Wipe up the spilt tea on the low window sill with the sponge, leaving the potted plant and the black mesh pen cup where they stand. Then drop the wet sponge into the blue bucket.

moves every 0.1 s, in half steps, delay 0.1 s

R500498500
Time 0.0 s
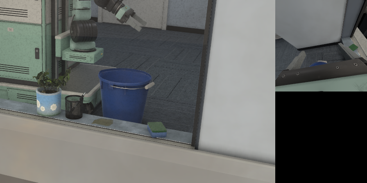C519 R508580725583553484478505403110e423506799

R501504494501502502500
R503514486502506503500
R508532471503514505500
R513550454507522507500
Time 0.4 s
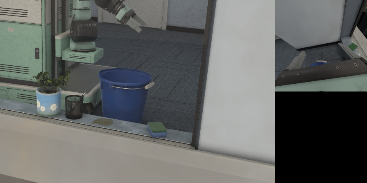C519 R509582723582554482476505403110e424506797

R516570437510528512500
R518580424511532514500
R520586420513536516500
R520586420513536516500
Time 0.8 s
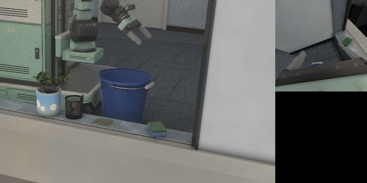C519 R512595711573562472458509410110e432505786

R520586420513536516500
R519582419511536514500
R519582419511536514500
R519582419513536516500
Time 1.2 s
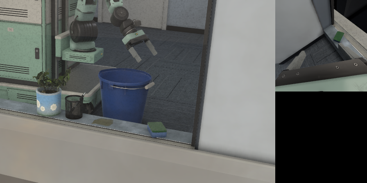C519 R516612695559571462437511423110e445508768

R519580419513536516500
R517578420511536514500
R517580420511536514500
R518580421511536514500
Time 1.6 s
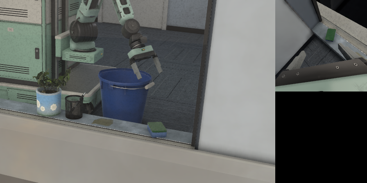C519 R519628680541580457420510441110e457517752

R518580421513536516500
R520582428513536516500
R518582431511534514500
R517580441510532512500
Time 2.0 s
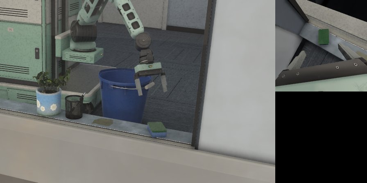C519 R523644665522587456407505463110e462531731

R514564455507526510500
R510544472505518508500
R506524484
R503508493501504502500
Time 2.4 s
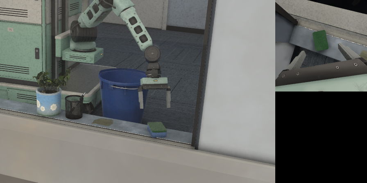C519 R525656657509591459402500478110e469545721

R499500498
hold
hold
hold
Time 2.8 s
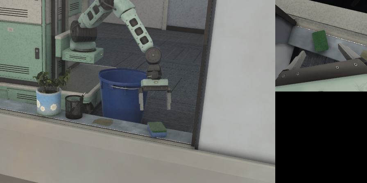C519 R525657657509591459402500479110e470547720

hold
R500494500
hold
R498494501
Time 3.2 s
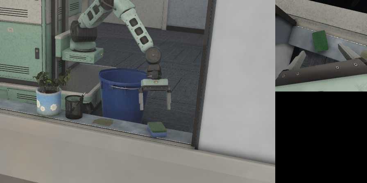C519 R525657657509591459402500479110e470547720

hold
hold
hold
R502506496500500500496
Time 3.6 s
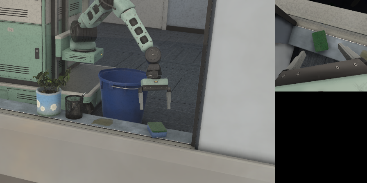C519 R525657657509591459402500479110e470546720

R505516492500500500485
R508536483
R510550475499500498482
R510556472
